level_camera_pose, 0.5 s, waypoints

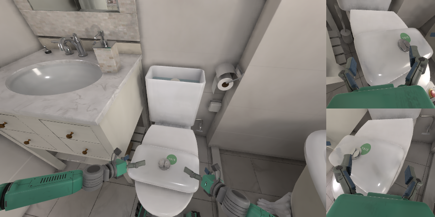R 164 669 234, -41 53 74, 87 47 15, 116. L -143 669 284, 63 53 56, 77 -47 -42, 116. Base. Camera 1219, 0 71 71, 100 0 0
R541667309459553574587547515116 L464667321563553556577453458116 B500500500

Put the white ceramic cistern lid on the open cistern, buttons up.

R539672308461553576587548511116 L465672324565553554576453455116
